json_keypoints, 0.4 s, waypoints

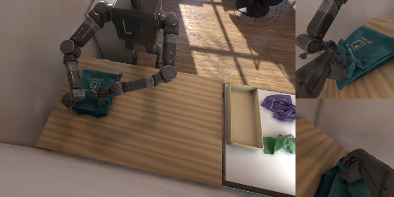R 595 -340 77, 1 -9 -100, 7 -99 9, 25, tips 14 27 125, 21 68 125, 4 66 125, -13 66 121, -27 69 109. L 493 -104 137, 0 -12 -99, -4 99 -12, 0, tips 16 -37 125, 22 -52 126, 5 -52 126, -12 -47 121, -27 -49 109. Base. Camera 840 287 1070, -39 -11 -92, -24 97 -1
{"right": {"points": [594.2, -329.0, 196.3, 593.5, -317.6, 74.8, 596.7, -362.2, 78.9], "thumb": [14.4, 27.1, 124.5], "index": [21.0, 67.6, 125.4], "middle": [4.2, 66.4, 125.1], "ring": [-12.6, 66.5, 121.5], "little": [-27.3, 68.7, 109.4]}, "left": {"points": [493.3, -89.3, 256.6, 492.8, -93.8, 136.3, 493.6, -113.6, 138.7], "thumb": [15.6, -37.4, 124.9], "index": [21.7, -51.9, 126.2], "middle": [5.5, -52.0, 126.4], "ring": [-12.2, -47.1, 121.4], "little": [-27.5, -49.0, 109.3]}, "base": [0.0, 0.0, 0.000]}

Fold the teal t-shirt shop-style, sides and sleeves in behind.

{"right": {"points": [594.0, -326.5, 194.3, 593.3, -322.7, 73.4, 595.5, -353.5, 76.4], "thumb": [15.2, 34.5, 124.6], "index": [21.0, 59.5, 125.5], "middle": [4.2, 58.9, 125.5], "ring": [-12.6, 58.9, 121.5], "little": [-27.7, 60.3, 109.4]}, "left": {"points": [493.6, -89.6, 256.7, 493.1, -94.1, 136.4, 493.9, -113.9, 138.8], "thumb": [20.4, -75.5, 104.8], "index": [18.5, -28.9, 114.9], "middle": [5.0, -39.5, 119.8], "ring": [-12.2, -46.9, 121.3], "little": [-27.4, -48.9, 109.3]}, "base": [-0.2, -0.1, 0.000]}
